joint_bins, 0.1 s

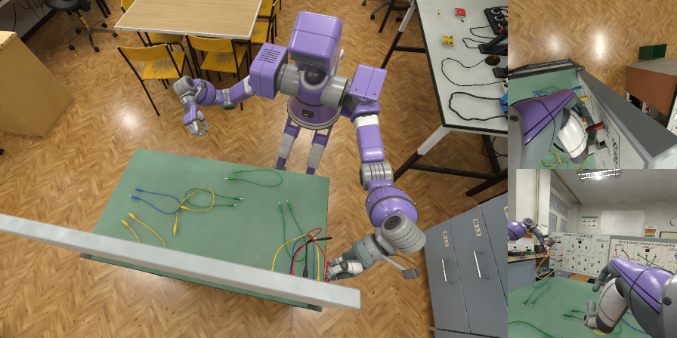R joints 21 41 52 119 101 -88 -1, 374 -343 232, 22 62 -75, 88 20 42, 10, tips 18 30 106, 18 65 108, 6 44 74, -10 40 66. L joints 100 23 -10 56 54 -94 133, 727 233 327, 65 -75 -11, -3 -17 98, 0, tips 17 -36 107, 18 -56 110, 6 -45 63, -10 -44 56. Torso joints 434. Base. Camera 844 116 1018, -43 -23 -87, -40 91 -4

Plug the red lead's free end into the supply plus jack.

128 128 128 128 128 128 128 25 128 128 128 128 128 128 128 128 128 128 128 128 127 128 128 130 128 127 129 0 127 132 132 127 125 131 128 128 128 128 128 128 128 128 128 128
